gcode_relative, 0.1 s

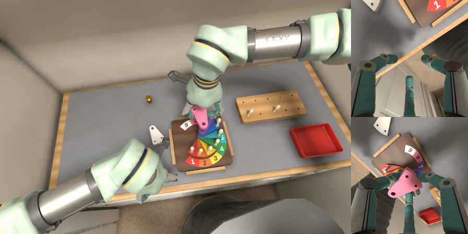R 514 24 188, -1 2 -100, 26 -96 -2, 41, tips 0 -30 146, 24 13 146, -24 13 146. L 372 218 124, 0 -1 -100, -28 -96 1, 55, tips 0 35 147, 30 -18 146, -31 -18 146. Base. Camera 284 151 683, 43 -9 -90, -30 -95 -5

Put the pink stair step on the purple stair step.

T1 G91 G1 X0.6 Y0.7 Z-2.4 A0.0 B0.0 C0.0 S26.5
T2 G91 G1 X0.0 Y0.0 Z0.0 A0.0 B0.0 C0.0 S54.5
